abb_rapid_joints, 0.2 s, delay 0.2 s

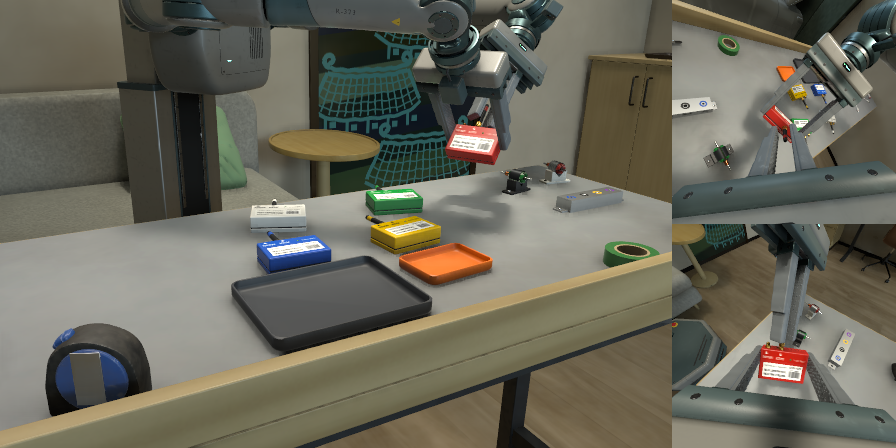R joints 92 42 -96 62 132 -71 109, 761 -253 909, 6 64 -76, 99 -11 -1, 79. L joints 88 -7 -86 30 131 -68 165, 760 -219 935, -10 -76 -64, -63 -45 63, 22. Torso joints 605. Camera 992 -1201 1095, -43 84 -34, 89 46 0
T_ROB_R: MoveAbsJ [92.1,41.7,-96.0,61.6,131.6,-71.0,108.6], vmax, fine, tool0;
T_ROB_R: g_MoveTo 79.0;
T_ROB_L: MoveAbsJ [87.8,-7.0,-85.8,30.2,130.8,-67.8,165.4], vmax, fine, tool0;
T_ROB_L: g_MoveTo 21.7;
Set_torso [604.7];

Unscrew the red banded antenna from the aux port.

T_ROB_R: MoveAbsJ [92.0,41.7,-96.0,61.5,131.7,-71.1,108.5], vmax, fine, tool0;
T_ROB_R: g_MoveTo 65.6;
T_ROB_L: MoveAbsJ [87.5,-6.7,-84.6,31.1,129.2,-67.7,154.4], vmax, fine, tool0;
T_ROB_L: g_MoveTo 21.6;
